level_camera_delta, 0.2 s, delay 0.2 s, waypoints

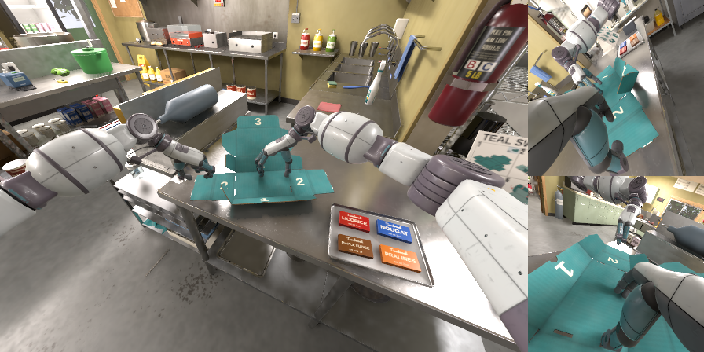R 43 526 605, -5 98 -19, -100 -4 4, 84, tips 21 5 153, 30 110 155, 6 110 154. L -252 500 543, 6 99 12, -100 6 -5, 27, tips 24 -25 133, 25 -90 135, 9 -55 93. Base. Head 0 42. Camera 550, 0 67 74, 100 0 0

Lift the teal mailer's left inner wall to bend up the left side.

R500514499499500499497t500503501i500500500m500500500 L481516496487500499499t500499500i500500499m499501499 B500500500
